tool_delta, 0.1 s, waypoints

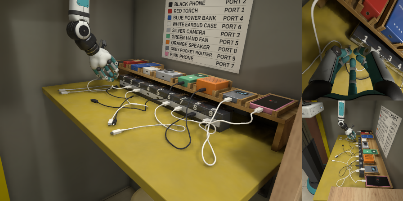R -168 232 952, 43 79 44, 45 23 -86, 18, tips 0 -17 147, 16 -5 146, 10 14 147, -10 14 146, -16 -5 146. Base. Camera 300, 2 34 94, 100 -5 0

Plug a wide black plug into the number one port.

R497496494499505496513t500493500i507498500m504506500r496506500l493498500 B500500500
